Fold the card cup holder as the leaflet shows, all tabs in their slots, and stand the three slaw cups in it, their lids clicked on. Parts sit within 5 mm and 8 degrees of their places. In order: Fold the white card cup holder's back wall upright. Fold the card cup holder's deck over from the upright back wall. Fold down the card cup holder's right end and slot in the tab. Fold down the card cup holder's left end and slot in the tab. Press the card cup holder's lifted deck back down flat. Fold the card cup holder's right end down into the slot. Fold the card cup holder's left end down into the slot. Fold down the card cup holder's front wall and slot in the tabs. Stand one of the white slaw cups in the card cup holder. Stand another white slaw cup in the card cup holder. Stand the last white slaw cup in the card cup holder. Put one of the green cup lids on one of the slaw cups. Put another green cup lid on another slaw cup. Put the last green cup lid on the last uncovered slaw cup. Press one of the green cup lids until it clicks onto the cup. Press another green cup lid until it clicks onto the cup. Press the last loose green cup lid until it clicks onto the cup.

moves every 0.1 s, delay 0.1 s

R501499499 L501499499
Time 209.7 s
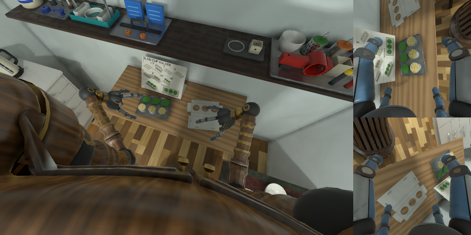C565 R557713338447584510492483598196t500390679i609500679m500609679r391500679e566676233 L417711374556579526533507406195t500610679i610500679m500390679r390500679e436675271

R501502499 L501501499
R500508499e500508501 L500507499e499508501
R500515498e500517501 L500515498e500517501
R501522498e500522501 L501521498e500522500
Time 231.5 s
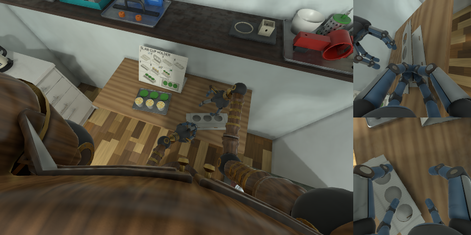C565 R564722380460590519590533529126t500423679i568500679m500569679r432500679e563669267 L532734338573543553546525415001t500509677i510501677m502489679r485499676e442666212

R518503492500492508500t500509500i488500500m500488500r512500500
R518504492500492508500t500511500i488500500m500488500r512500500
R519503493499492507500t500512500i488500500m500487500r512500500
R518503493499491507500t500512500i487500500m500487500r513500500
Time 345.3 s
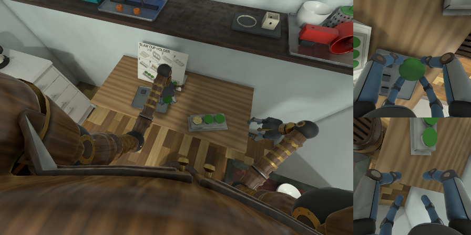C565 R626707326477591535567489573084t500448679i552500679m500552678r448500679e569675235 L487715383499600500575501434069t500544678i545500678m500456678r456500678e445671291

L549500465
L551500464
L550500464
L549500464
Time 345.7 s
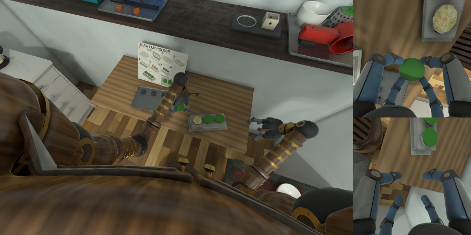C565 R626707326477591535567489573084t500448679i552500679m500552678r448500679e569675235 L510716368499600500575501434069t500544678i545500678m500456678r456500678e450672287

L545500467
L541500471
L534501475
L527503480i490501497
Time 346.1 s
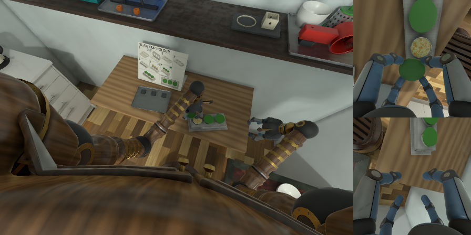C565 R626707326477591535567489573084t500448679i552500679m500552678r448500679e568675235 L528716356499600500575501434069t500544678i545500678m500456678r456500678e455671287

L517506487
L510509492
hold
L500501498
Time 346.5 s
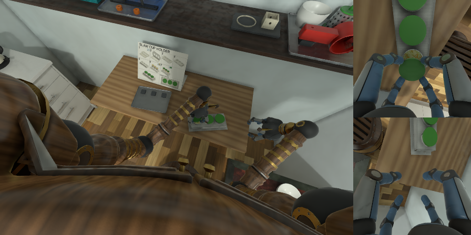C565 R626707326477591535567489573084t500448679i552500679m500552678r448500679e568675235 L534719352499600500575501434069t500544678i545500678m500456678r456500678e456671287

hold
hold
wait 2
L498500500
L497500500
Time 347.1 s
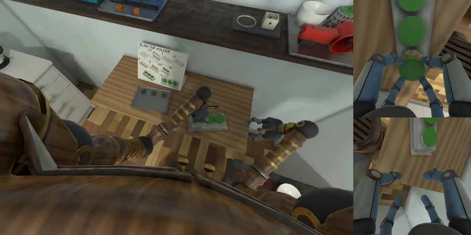C565 R626707326477591535567489573084t500448679i552500679m500552678r448500679e568675235 L534719352500600500575500434069t500544678i545500678m500456678r456500678e456671287

hold
hold
hold
L506506499
L512513499
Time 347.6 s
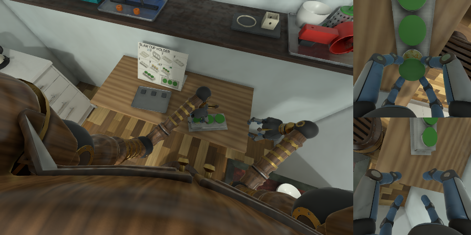C565 R626707326477591535567489573084t500448679i552500679m500552678r448500679e568675235 L534720352500600500575500434069t500544678i545500678m500456678r456500678e456671287

L509515499
L502513499
L499511499
L498508499e497500502
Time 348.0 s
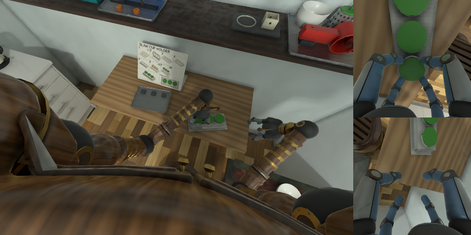C565 R626707326477591535567489573084t500448679i552500679m500552678r448500679e568675235 L537726352499600500575500434069t500544678i545500678m500456678r456500678e457671287

L499505499
L499503500
hold
hold
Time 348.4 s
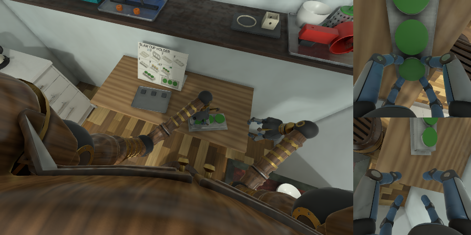C565 R626707326477591535567489573084t500448679i552500679m500552678r448500679e568675235 L538729352499600500575500434069t500544678i545500678m500456678r456500678e457671288

hold
Lt500496499i492501497m500506498r508500497
Lt500499499i497500499m500502499r503500499
Lt500501500i501500500m500499500r499500500
Lt500501500i501500500m500499500r499500500
Lt500502500i502500500m500498500r498500500
Lt500502500i502500500m500498500r498500500
Lt500506500i506500500m500494500r493500500
Li506500500m500494500r493500500
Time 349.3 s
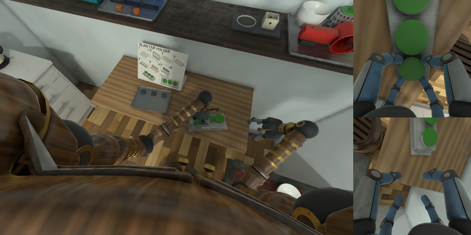C565 R626707326477591535567489573084t500448679i552500679m500552678r448500679e568675235 L538729352500600500575500434075t500548678i548500678m500453678r454500678e457671288

Lt500505501m500494501
hold
L499498499i501500501r498500501
L499493499r499500500
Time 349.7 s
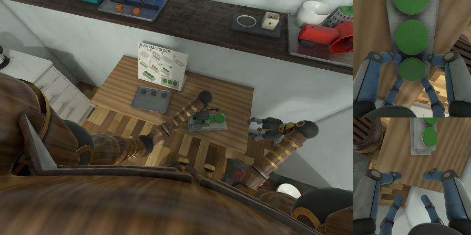C565 R626707326477591535567489573084t500448679i552500679m500552678r448500679e568675235 L538728352500600500575500434087t500554679i553500678m500447679r447500678e457671288

L498488499
L498481500
L499479500
L499485499
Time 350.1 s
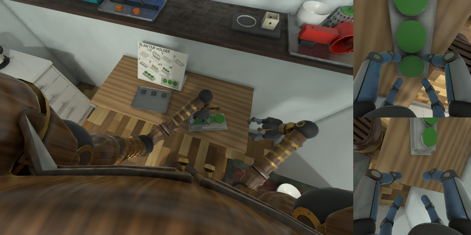C565 R626707326477591535567489573084t500448679i552500679m500552678r448500679e568675235 L537722352500600500575500434087t500554679i553500679m500447679r447500679e457671289

hold
hold
hold
L499498500t500494500i494500500m500506500r505500500
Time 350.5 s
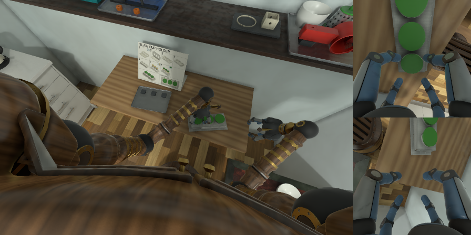C565 R626707326477591535567489573084t500448679i552500679m500552678r448500679e568675235 L537720352500600500575500434087t500554679i553500679m500447679r447500679e457671289

L499498501t500488500i488500500m500511500r510500500
Lt500488500i487500500m500512500r511500501
L499502499t500487500i487500500m500512500r511500501
L499504499t500488500i487500500m500512500r512500500
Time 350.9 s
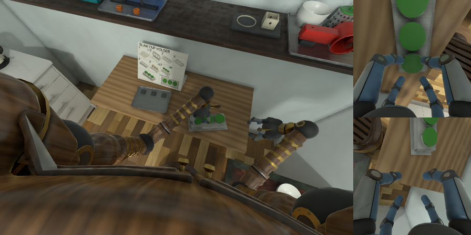C565 R626707326477591535567489573084t500448679i552500679m500552678r448500679e568675235 L538720352500600500575500434062t500540679i541500679m500458679r457500679e457670290

L499506499t500487500i487500500m500512500r513500500
L499508499t500494500i492500500m500512500r514500500
L498510499t500494499i493500499m500506499r506500499
L498509499t500499499i498500499r503500499
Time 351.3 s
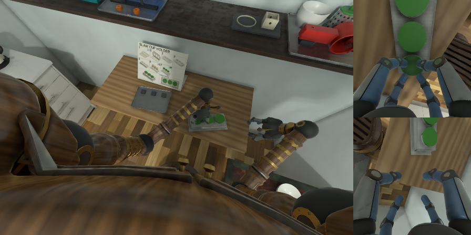C565 R626707326477591535567489573084t500448679i552500679m500552678r448500679e568675235 L538724352499600500575500434038t500529679i529500679m500472679r471500680e457671289

L499507499t500494497i491500496m500507496r507500496
L499505499t500498500i498500500m500502500r502500500
L499505499t500497499i494500498m500506498r506500498
Lt500491496i485500493m500514493r515500493
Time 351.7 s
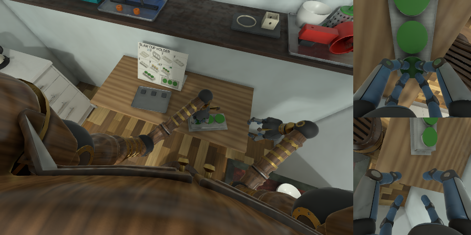C565 R626707326477591535567489573084t500448679i552500679m500552678r448500679e568675235 L538726352500600500575500434030t500525677i523500677m500475677r475500677e457671289

Lt500483491i475500485m500525485r526500485
Lt500486493i481500489m500518490r519500489
Lt500495498i494500497m500507497r507500497
Lt500512507i517499509m500485509r484499509
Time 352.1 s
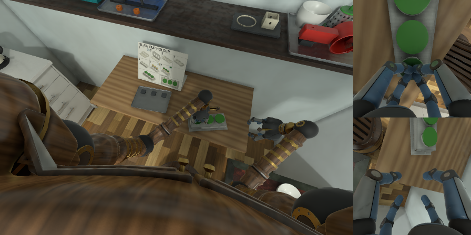C565 R626707326477591535567489573084t500448679i552500679m500552678r448500679e568675235 L538727352500600500575500434006t500514672i510501671m500489671r490501671e457671288

L499497499
L499497499t500512507
L498498500t500510504i508500503m500493503r493500503
L497500501t500508503i505500502m500495502r495500502
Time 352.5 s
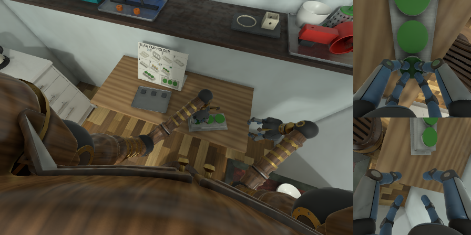C565 R626707326477591535567489573084t500448679i552500679m500552678r448500679e568675235 L537725352500600500575500434028t500524678i524500678m500476678r476500678e457671289

L496500501r497500501
L496501501t500505502m500498501
Lt500504502r499500500
Lr501500500
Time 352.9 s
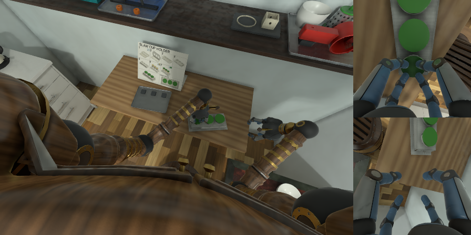C565 R626707326477591535567489573084t500448679i552500679m500552678r448500679e568675235 L537725353500600500575500434034t500528679i527500679m500474679r473500679e457671289

L498504499t500502502
L498506499t500502501i500499500m500500501
Lm500501500
Lt500502501i499500500
Lt500501501
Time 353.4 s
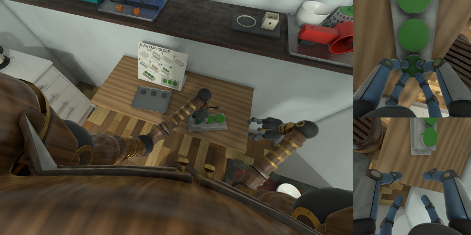C565 R626707326477591535567489573084t500448679i552500679m500552678r448500679e569675235 L537725353500600500575500434034t500528679i526500679m500474679r474500679e457671289

hold
L498505499t500500501
L498499499
L501491499t500500501
L518486498t500499500
L536486498t500498499
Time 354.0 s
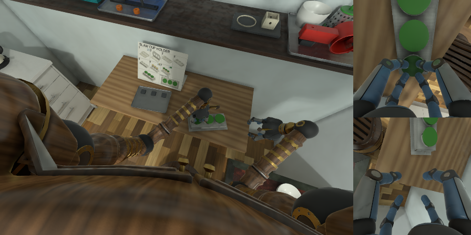C565 R626707326477591535567489573084t500448679i552500679m500552678r448500679e569675235 L540722353500600500575500434033t500527680i526500679m500474679r474500679e458670291

L548493499
L549501501t500499499
L531507501
L510510500e504495507
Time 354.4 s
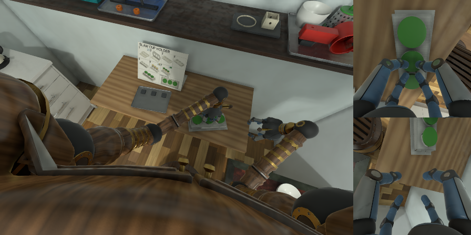C565 R626707326477591535567489573084t500448679i552500679m500552678r448500679e568675234 L558723353498600500575501434032t500526679i526500679m500474679r474500679e469664302

L499509499
R497498499 L497507500
L498506500
L499506499
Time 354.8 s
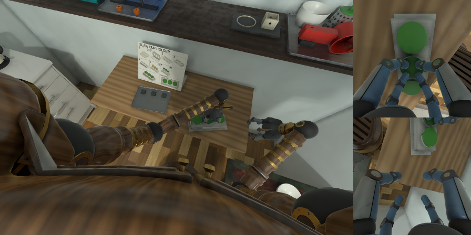C565 R626707326477591535567489573084t500448679i552500679m500552678r448500679e569675235 L559726354500600500575500434031t500525679i526500679m500475679r474500679e469664303

hold
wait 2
Lt500501500
L498504499
L498498499
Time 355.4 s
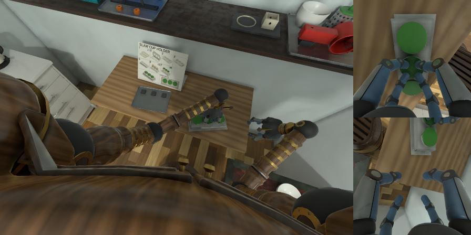C565 R626707326477591535567489573084t500448679i552500679m500552678r448500679e569675235 L559726354500600500575500434031t500526678i526500679m500474679r474500679e468664303

L502491499
L517485501
L534485501
L545493501
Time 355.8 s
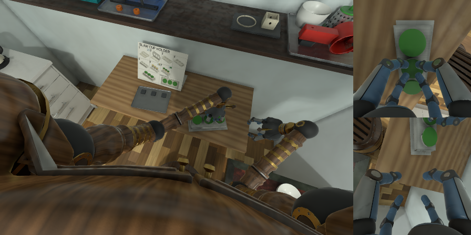C565 R626707326477591535567489573084t500448679i552500679m500552678r448500679e569675235 L566721354499600500575500434032t500526679i526500679m500474679r474500679e474660307

L546502501
L529507501
L509510500
L498510499
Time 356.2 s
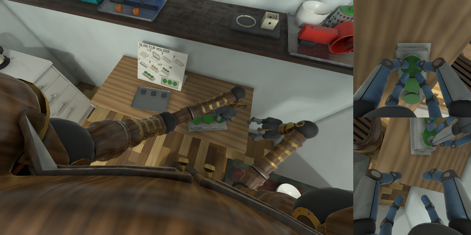C565 R625707326477591535567489573084t500448679i552500679m500552678r448500679e567675234 L579724355498600500575501434032t500526679i526500679m500474679r474500679e484653311

L496507499
L498505499
L499506499
hold
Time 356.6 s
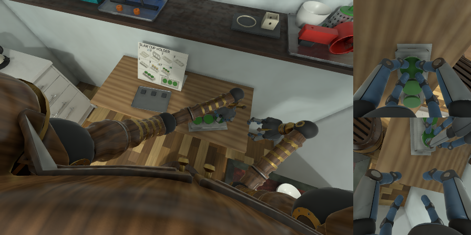C565 R626707326477591535567489573084t500448679i552500679m500552678r448500679e568675235 L580726355500600500575500434032t500526679i526500679m500474679r475500679e485653311

L498506499
Lt500500501
hold
L498503499t500503501i504499500m501496500r496499500
L497491499t500510500i511499500m501489500r489499500
L494475497501500500500t500518500i519499500m501482500r481499500e494501504
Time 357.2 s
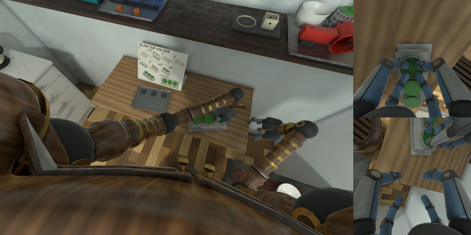C565 R626707326477591535567489573084t500448679i552500679m500552678r448500679e568675235 L579725355500600500575500434034t500527679i527500679m500473679r473500679e485654311

L482465491504500499500t500519500i518500500m500482500r482500500
L466466484506500499500t500517500i517501500m500483500r483501500
L454473479507500500500t500513500i514501500m500486500r486501500
L449480477509500500500
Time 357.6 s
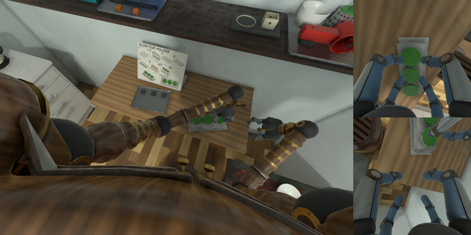C565 R625707326477591535567489573084t500448679i552500679m500552678r448500679e568675234 L569711350502600507575503434077t500549679i548500679m500452679r452500679e471662303

L448484476509500500500
L448484476509500501500
L450485477509500501500
L453486478509499501500
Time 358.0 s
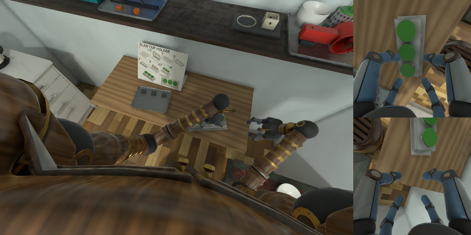C565 R626707326477591535567489573084t500448679i552500679m500552678r448500679e569675235 L548704341504598520575510435090t500555679i555500679m500446679r445500679e457673279

L457487480508499501500
L461489483507500502500
L468491486506500502500
L476494490505499501500
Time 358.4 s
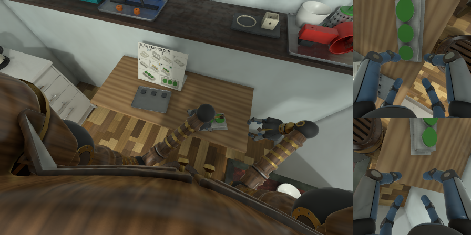C565 R626707326477591535567489573084t500448679i552500679m500552678r448500679e569675235 L531698334505595531575517436090t500555679i555500679m500445679r445500679e451675255

L486497494
L494499498
hold
hold
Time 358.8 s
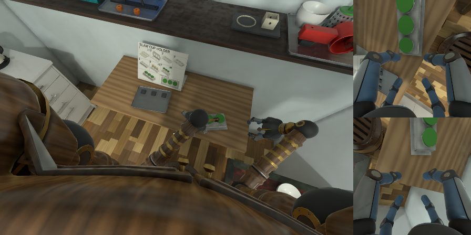C565 R626707326477591535567489573084t500448679i552500679m500552678r448500679e569675236 L526697332504594534576519437090t500555679i555500679m500445679r445500679e450675250

hold
hold
hold
hold
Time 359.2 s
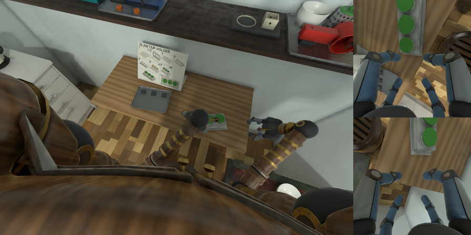C565 R626707326477591535567489573084t500448679i552500679m500552678r448500679e568675235 L526697332503594534576520437090t500555679i555500679m500445679r445500679e450675250

hold
hold
hold
hold
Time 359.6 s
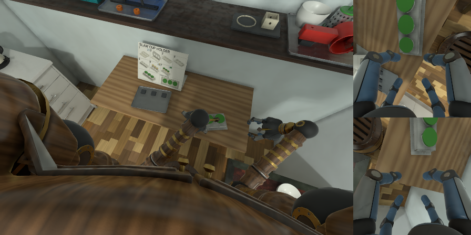C565 R626707326477591535567489573084t500448679i552500679m500552678r448500679e568675235 L526697332503594534576520437090t500555679i555500679m500445679r445500679e450675250

hold
hold
hold
hold
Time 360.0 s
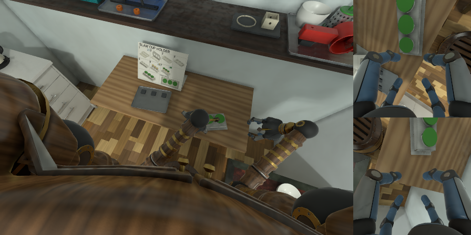C565 R626707326477591535567489573084t500448679i552500679m500552678r448500679e568675235 L526697332503594534576520437090t500555679i555500679m500445679r445500679e450675250

done
